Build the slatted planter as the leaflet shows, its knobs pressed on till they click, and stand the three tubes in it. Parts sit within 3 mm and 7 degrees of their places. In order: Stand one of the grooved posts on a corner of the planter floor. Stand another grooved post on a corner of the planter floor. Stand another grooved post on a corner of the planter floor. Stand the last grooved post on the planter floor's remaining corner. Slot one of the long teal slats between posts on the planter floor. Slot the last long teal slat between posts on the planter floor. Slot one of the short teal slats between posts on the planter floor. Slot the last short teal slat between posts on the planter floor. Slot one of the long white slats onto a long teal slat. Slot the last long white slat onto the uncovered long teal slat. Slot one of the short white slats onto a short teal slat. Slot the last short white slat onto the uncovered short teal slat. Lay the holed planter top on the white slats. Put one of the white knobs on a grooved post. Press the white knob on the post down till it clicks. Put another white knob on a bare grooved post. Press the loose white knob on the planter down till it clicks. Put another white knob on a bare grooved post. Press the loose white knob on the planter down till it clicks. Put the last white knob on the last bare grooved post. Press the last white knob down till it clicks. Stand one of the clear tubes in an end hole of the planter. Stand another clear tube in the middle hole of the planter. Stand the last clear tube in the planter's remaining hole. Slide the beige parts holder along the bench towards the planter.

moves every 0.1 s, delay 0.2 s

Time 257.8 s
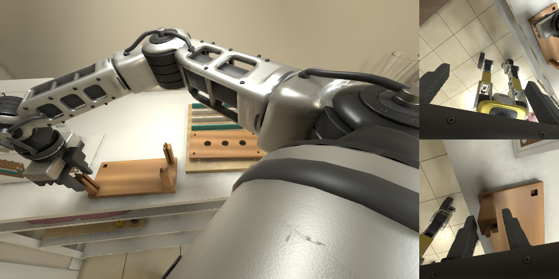C548 R418594304499600500493500600038e484530328 L410523251500600500566500575110e404481180 E451548

R547469521
R554481524
R557492525
R558498526
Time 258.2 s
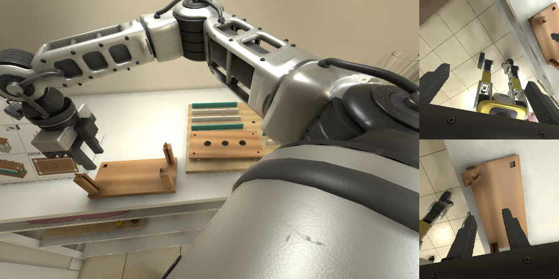C548 R438583313499600500493500600038e502522339 L410523251500600500566500575110e404481180 E451548

R559501526
R559502526e563500511
R559502526e564500505
R559502526500501499500
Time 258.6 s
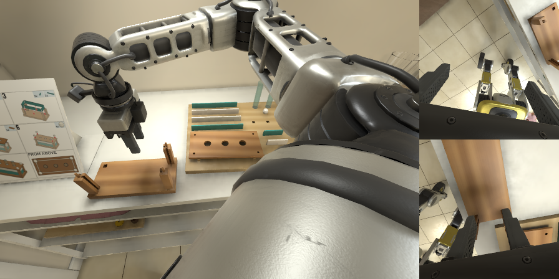C548 R463583323499600500493500600038e528522347 L410523251500600500566500575110e404481180 E451548

R559502526
R559502526
R558502526
R558501526
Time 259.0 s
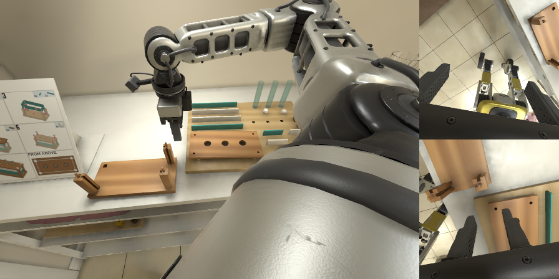C548 R488583334499600500494500600038e556525344 L410523251500600500566500575110e404481180 E451548

R558501526
R558502526
R558502526
R558501526
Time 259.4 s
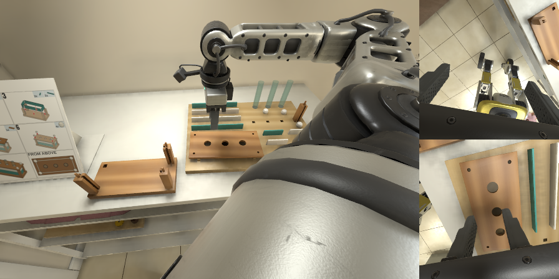C548 R509584344499600500494500600038e581530331 L410523251500600500566500575110e404481180 E451548

R558501525e532511464
R558501525500501499500e527512466
R557502526e520510471
R557502526e515505476
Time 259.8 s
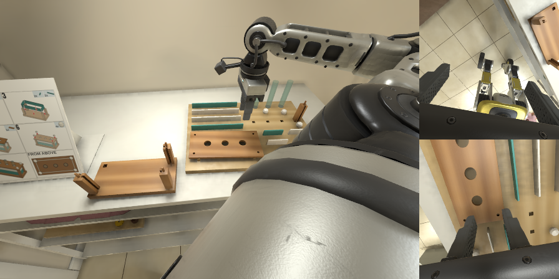C548 R537584356499600500495500600038e595534316 L410523251500600500566500575110e404481180 E451548

R557502526e512504479
R558501526e508502485
R558501526e506502488
R558501526e503501494
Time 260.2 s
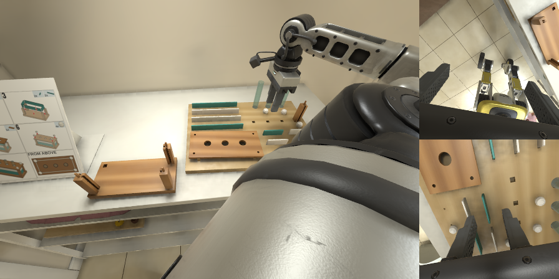C548 R559585365499600499495500600038e600536307 L410523251500600500566500575110e404481180 E451548

R555501525e500500500
R553501524
R543503520
R529507515501500499500
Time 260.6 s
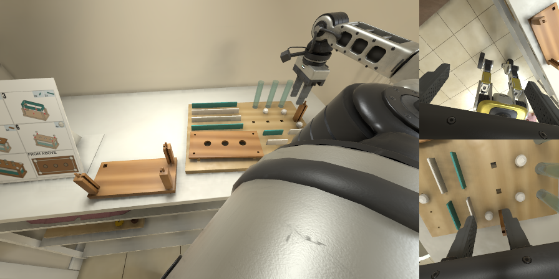C548 R586586376499600499495501600038e601536306 L410523251500600500566500575110e404481180 E451548

R515506509
R505503504
hold
hold
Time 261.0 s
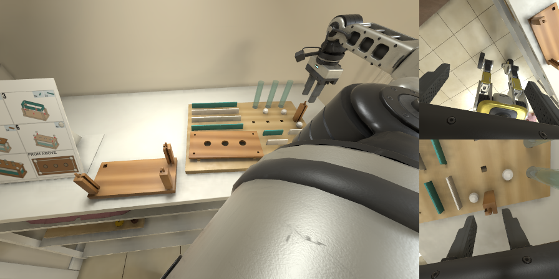C548 R592588379500600500495500600038e600535307 L410523251500600500566500575110e404481180 E451548

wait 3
R499500500
hold
hold
R500517500
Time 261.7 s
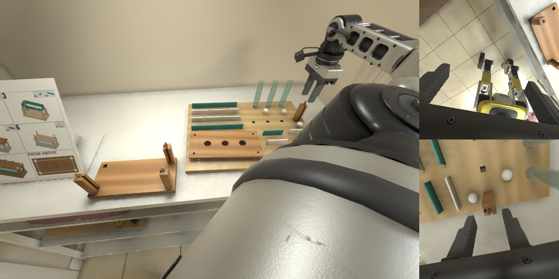C548 R591588379500600500495500600038e600535307 L410523251500600500566500575110e404481180 E451548

R500534501e499505500
R501537501e498507502
R500530501e498506502
R500518500
